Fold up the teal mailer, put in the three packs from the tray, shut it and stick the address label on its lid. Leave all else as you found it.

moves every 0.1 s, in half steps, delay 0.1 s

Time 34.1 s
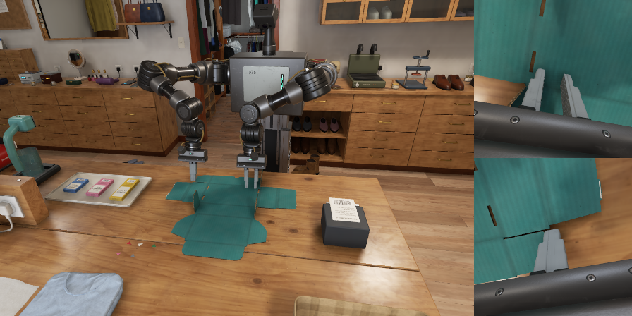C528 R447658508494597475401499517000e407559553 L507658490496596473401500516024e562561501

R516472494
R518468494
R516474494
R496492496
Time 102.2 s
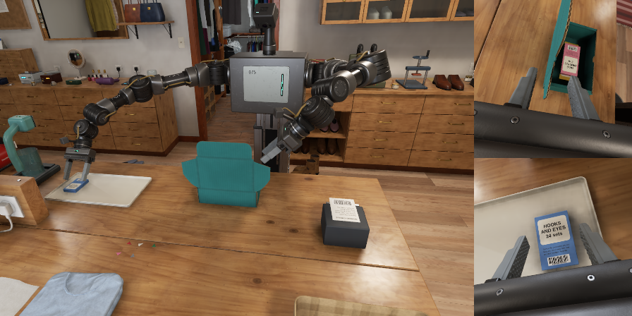C528 R327653501488574434402500518071e383582587 L516607458431571514517497599044e609548498

R500522502
R500508502500500500500
hold
R502498500500500500497
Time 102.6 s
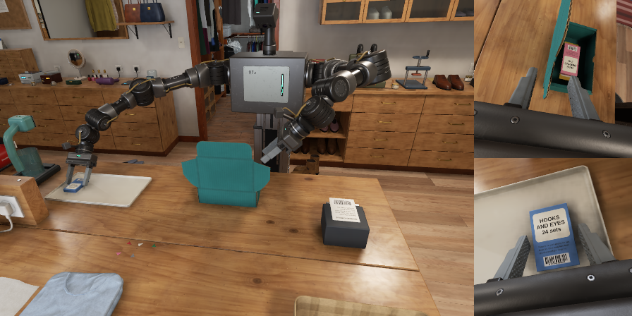C528 R327656501488574434402500517068e383584586 L516607458431571514517497599044e609548498

hold
R500500500500500500497
hold
R500502500500500500497
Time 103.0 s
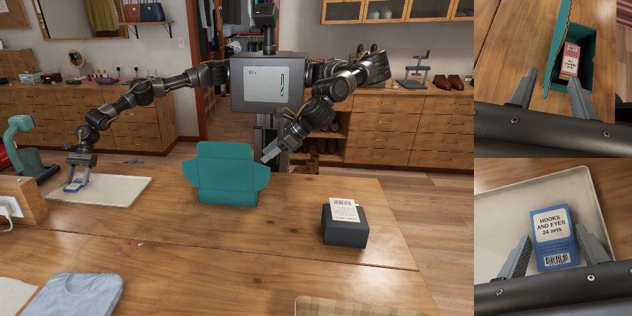C528 R327656501488574434402500517062e383584586 L516607458431571514517497599044e609548498

hold
R502500500500500500497
R502498500
R500498500500500500497
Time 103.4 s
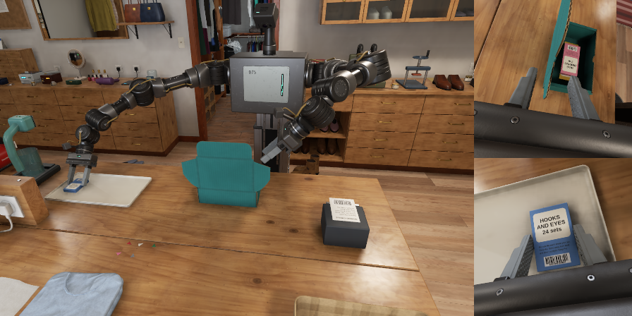C528 R327656501488574434402500517056e383584586 L516607458431571514517497599044e609548498

hold
R500500500500500500497
hold
hold
R500482500
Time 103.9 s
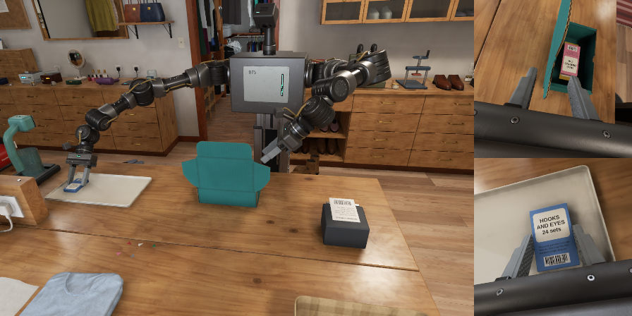C528 R327656501488574434402500517054e383584586 L516607458431571514517497599044e609548498

R500460500
R500428500
R506412502
R520416500500492500500
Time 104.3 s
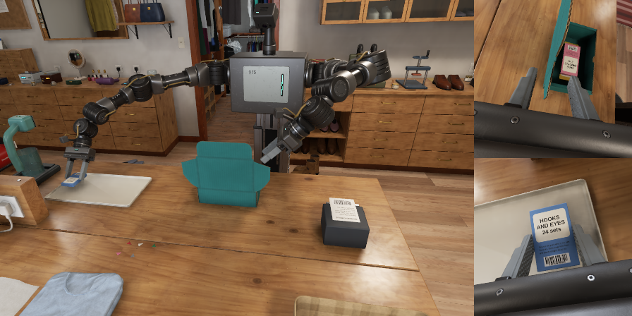C528 R327644501488574434402500517054e381576590 L516607458431571514517497599044e609548498

R540436497500484500500e488450526
R570460491500472500500
R594476490500464500500
R606488490500460500500
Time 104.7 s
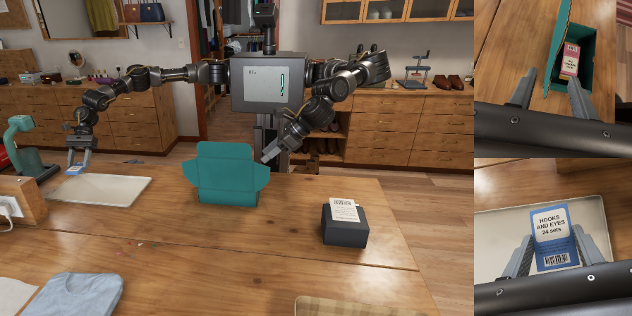C528 R340635499499574433400499500054e379568596 L516607458431571514517497599044e609548498

R606494490500458498500
R606498490500458498500
R604500490502460500500
R604498492500460500500
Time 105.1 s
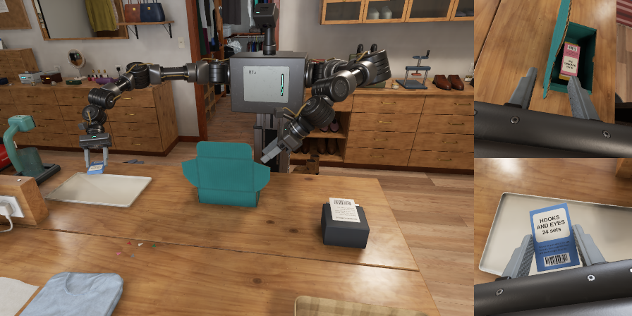C528 R361634497518575436404500472054e379566597 L516607458431571514517497599044e609548498

R604498492500460498500
R604498494500460498500
R604498492500458500500
R602498494500458500500
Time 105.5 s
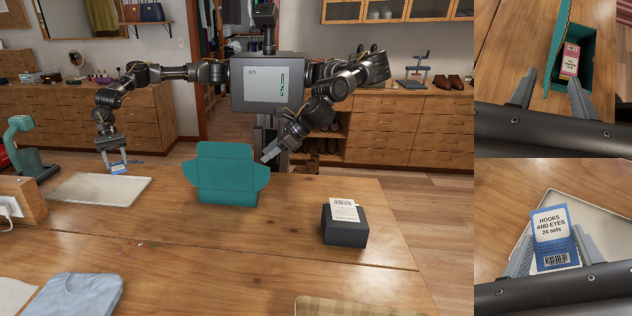C528 R382634495536574443416500447054e380565594 L516607458431571514517497599044e609548498

R604498494500458500500e515484464
R604498494500460500500e517482462
R604496494500460500500
R602498496500460498500
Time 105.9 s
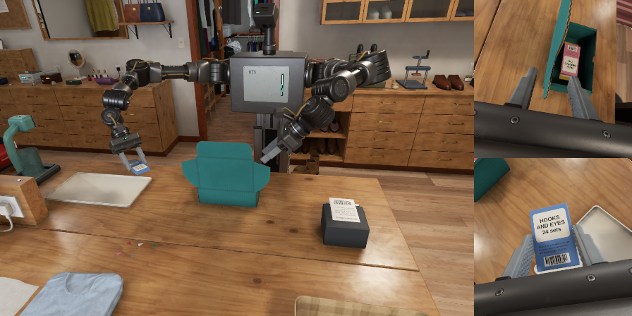C528 R403634494550575456434499425054e383562586 L516607458431571514517497599044e609548498

R600496494500460498500
R600500496500460500500
R602498496500460500500
R602498496500460500500
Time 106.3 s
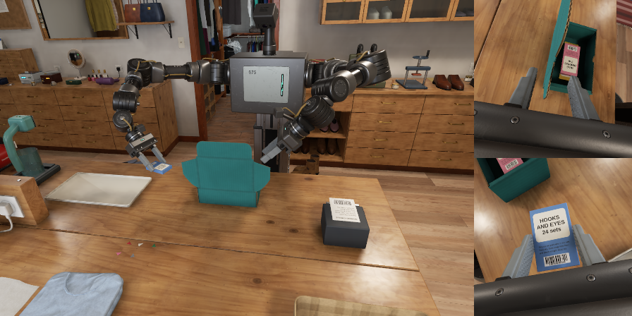C528 R424633492560574471458499409054e388560576 L516607458431571514517497599044e609548498

R606498494500460500500
R606502492500466500500
R604502488500474500500
R604504486
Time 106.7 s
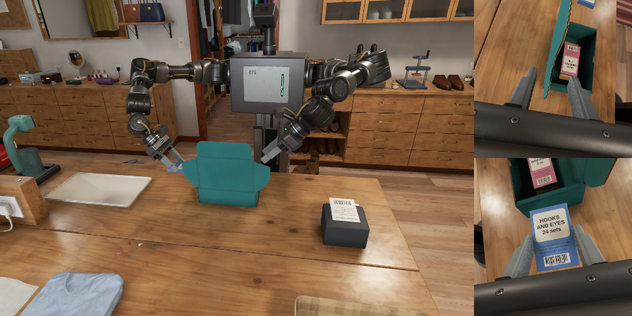C528 R445634490565575487481500402054e397558564 L516607458431571514517497599044e609548498

R606504482
R608506480500500500500
R610506478
R610508478
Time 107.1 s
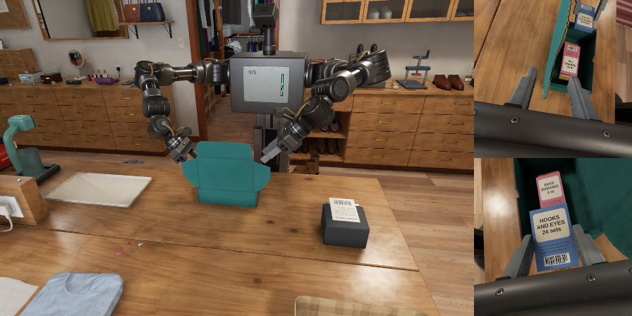C528 R464634487566575488483500402054e402560557 L516607458431571514517497599044e609548498

R608506478
R592504482
R570504485
R536502493
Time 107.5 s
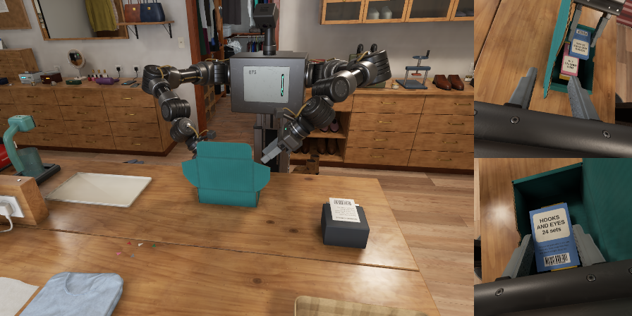C528 R486636482565575488483500402054e414563547 L516607458431571514517497599044e609548498

R512500498500500498500
hold
hold
hold
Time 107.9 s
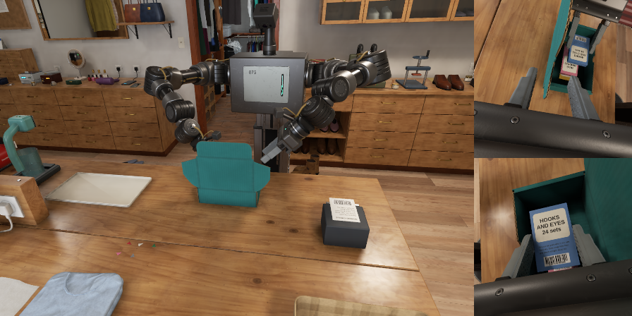C528 R487636482566574488483500402054e415563546 L516607458431571514517497599044e609548498

R500528500
R500556500
R500570500e510534490
R500560500500500500516e508530490
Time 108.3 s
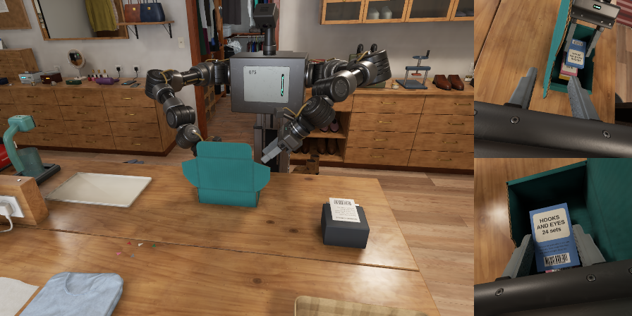C528 R487645482566574489483500401054e416568545 L516607458431571514517497599044e609548498

R500536500
R500512502
R500500502
R500500502
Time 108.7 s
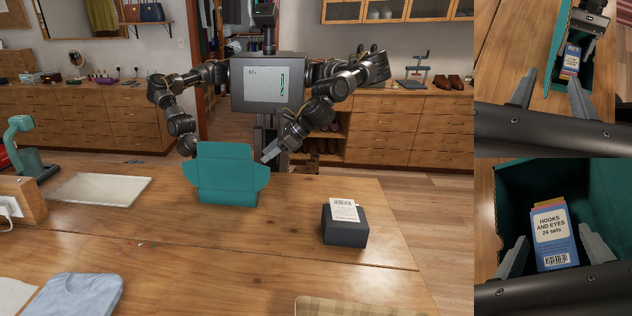C528 R487650482566574489483500401070e417571544 L516607458431571514517497599044e609548498

hold
hold
hold
hold
R498460500
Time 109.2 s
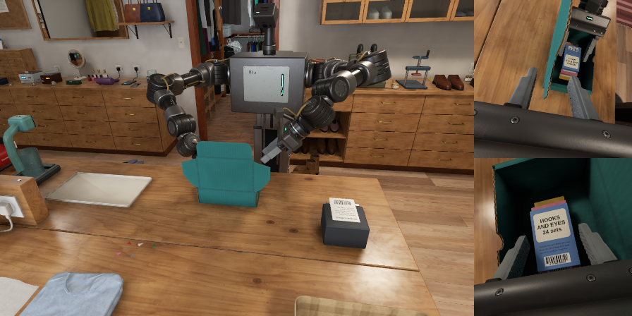C528 R487650482566574489483500401070e417571544 L516607458431571514517497599044e609548498

R490424502500502502474
R464416507502508506500
R438434517504516512500
R412452523504520516500
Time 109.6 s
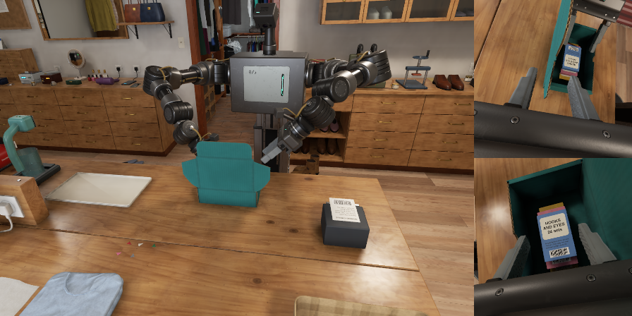C528 R481636483562577486477500403055e411561549 L516607458430571514517497599044e609548498

R396466524506522518500 L496502502
R392474520506524518500 L484512504
R396472512506526514500 L472526508498502500500
R400468498500526502500 L466536509
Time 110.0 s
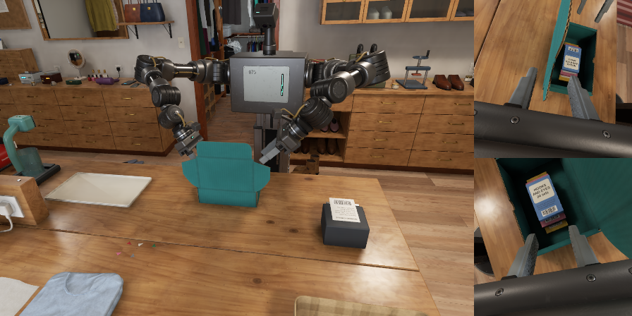C528 R460629487550584479461500408044e402552559 L513610459431571514517497598044e607550497

R406466482492526486500 L462540509
R421472465488526480500 L458540507
R437480447488524480500 L460540507
R461492423492520484500 L468532505
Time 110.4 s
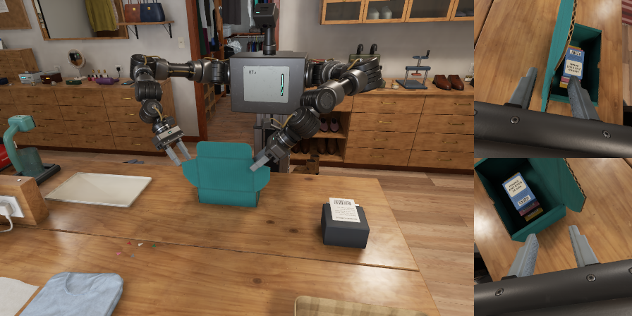C528 R443623481554576464445500416044e394556568 L505618461431571514518498598044e601555496

R480502408494518488500 L480524504500500500460
R497508412496514492500 L490512500500500500460
R501508430498512494500 L496506500500500500460
R501506460 L498500502500500500460
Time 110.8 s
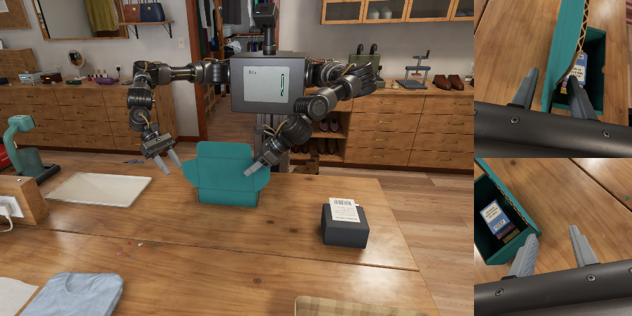C528 R440624464555572457437502423044e401561559 L502621461431571514518498598026e598557495

hold
hold
hold
hold
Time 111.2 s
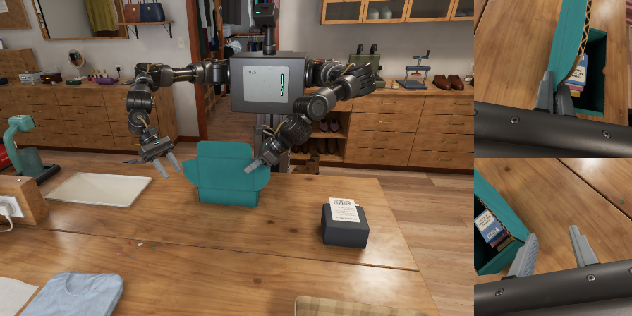C528 R440625463555571456436502423044e402561558 L502621461431571514518498598003e598557495

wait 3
L502498500
L502496500
hold
hold
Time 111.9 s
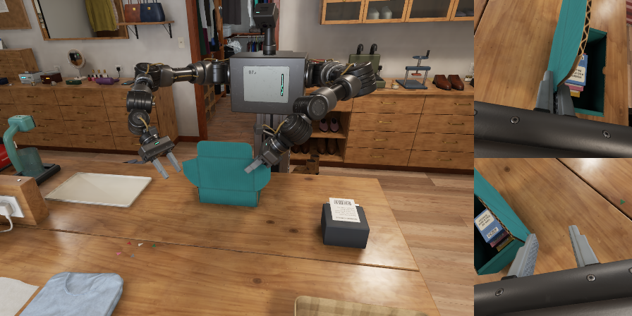C528 R440625463555571456436502423044e402561558 L502621461431571514518498598003e598557495

hold
R516498504498500500500
R530498511496500502500
R530498519496494502500
R522498524498488500500
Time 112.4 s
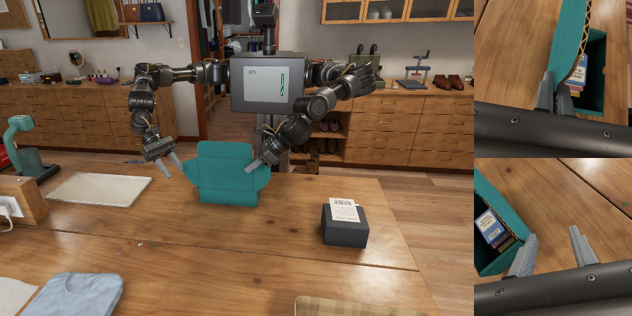C528 R444625464554571455436500423044e400561559 L502621461431571514518498598003e598557495

R520500526500482498500
R520500524500478500500
R524500520500472500500 L498500500
R528500516500470500500
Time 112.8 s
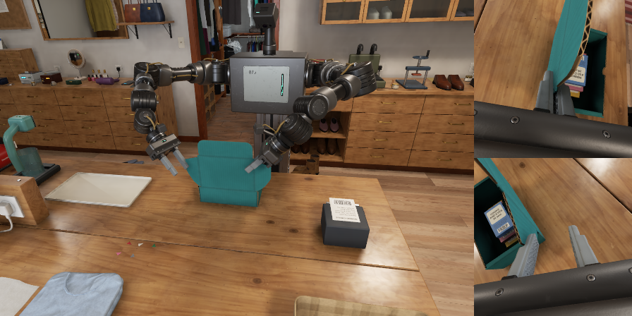C528 R447624469560571462446500416043e401560559 L502621461431571515519497598003e598557495

R532500515500470500500
R534498511500470500500
R534498507500470500500
R536498503500470498500
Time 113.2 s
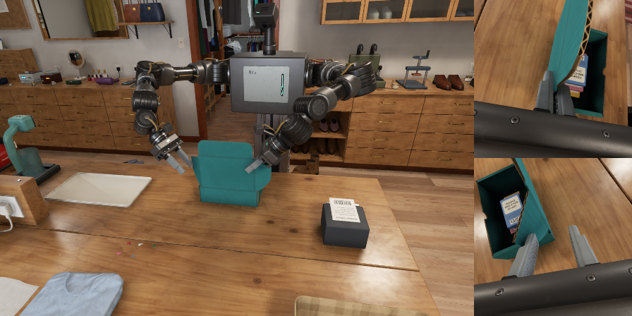C528 R453624471566571475465500406044e406559554 L503621461431571515518497598003e598557495

R538500501500474498500
R536500501500478500495 L498500500500498502500
R530500501
R522500500500496500492
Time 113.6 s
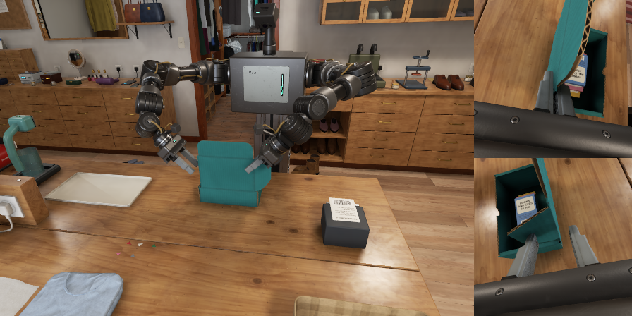C528 R459624471569571487482500402044e413558548 L503621461431571514518498598003e598557495

R516500498
R514500498500500500497
R518500496
R524500494500500500494 L498498502
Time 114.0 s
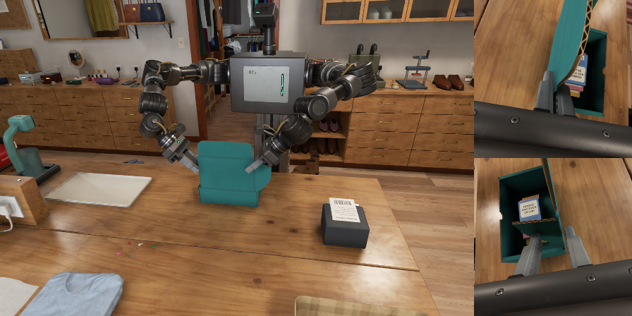C528 R462625471569571488482500402033e414558547 L502621461431571514517498598003e598557495

R526498490
R526498488500500500494
R520500490
R514500492
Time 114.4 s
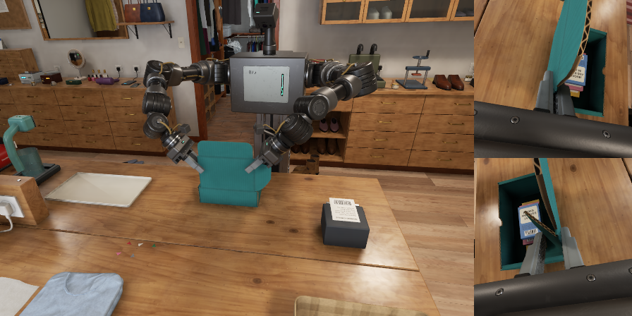C528 R467624469569571488483500402021e417558545 L503621461431571514517498598003e598557495

R508500494
hold
hold
R500500500500500500493
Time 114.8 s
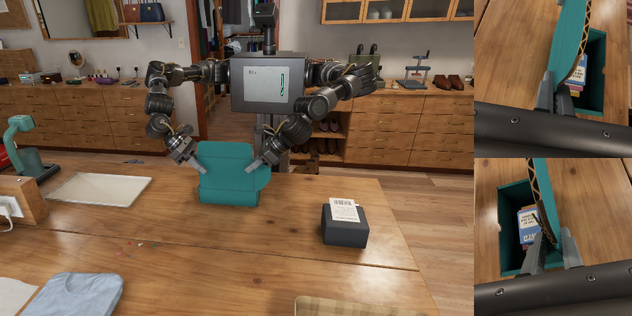C528 R468624468569571488483500402021e418559545 L502621461431571513517498599003e598557495

hold
hold
R500500500500500500497
hold
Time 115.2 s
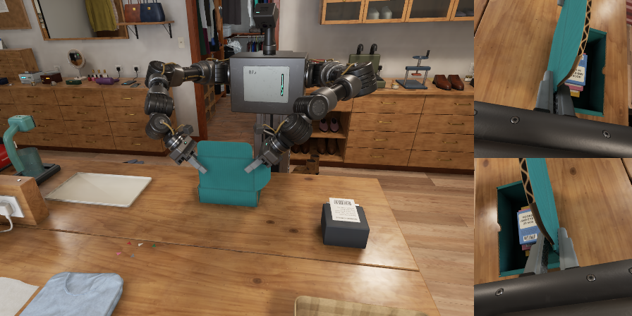C528 R468624468569571488483500401012e418559544 L502621461431571514518498598003e598557495

hold
R500498500498502500494
hold
hold
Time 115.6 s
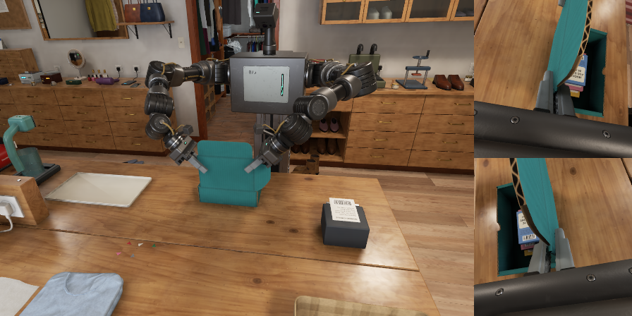C528 R468624468569571488483500402007e418559545 L502621461431571514518498598003e598557495

R500500500500500500500
hold
hold
L500500500500498500528
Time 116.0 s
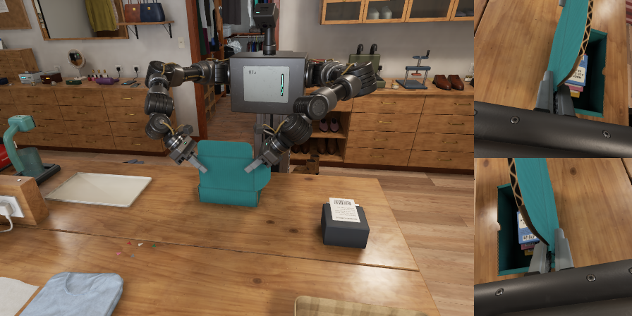C528 R468624468569571488483500401007e418559544 L502621461431571514518498598003e598557495

hold
hold
hold
L506494500500500500514
